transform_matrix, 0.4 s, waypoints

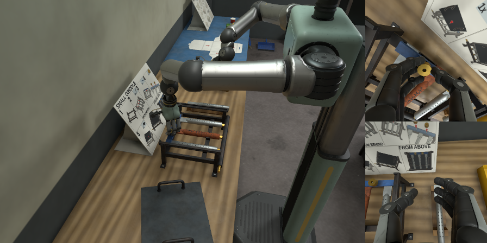R 515 -251 194, 63 2 -77, 4 -100 1, 34, tips 0 -27 145, 23 25 147, 0 25 147, -23 25 147. L 568 42 113, 0 -1 -100, 58 -82 1, 24, tips 0 18 144, 23 -11 145, 0 -24 147, -23 -10 144. Base. Camera 286 985 933, 18 -76 -62, -97 -23 -1
right matrix: 0.773 0.041 0.633 0.515 0.038 -0.999 0.018 -0.251 0.633 0.010 -0.774 0.194; gripper: 0.034; thumb: 0.000 -0.027 0.145; index: 0.023 0.025 0.147; middle: 0.000 0.025 0.147; ring: -0.023 0.025 0.147
left matrix: 0.816 0.579 0.003 0.568 0.579 -0.816 -0.005 0.042 -0.001 0.006 -1.000 0.113; gripper: 0.024; thumb: 0.000 0.018 0.144; index: 0.023 -0.011 0.145; middle: 0.000 -0.024 0.147; ring: -0.023 -0.010 0.144
base: 0.000 0.000 0.000

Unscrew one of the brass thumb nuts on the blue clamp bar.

right matrix: 0.772 0.041 0.634 0.514 0.038 -0.999 0.018 -0.251 0.634 0.010 -0.773 0.194; ring: -0.023 0.024 0.147
left matrix: 0.046 0.999 -0.002 0.567 0.999 -0.046 0.001 0.046 0.001 -0.002 -1.000 0.112; gripper: 0.010; thumb: 0.000 0.008 0.140; index: 0.023 -0.012 0.145; middle: 0.000 -0.012 0.144; ring: -0.023 -0.013 0.145
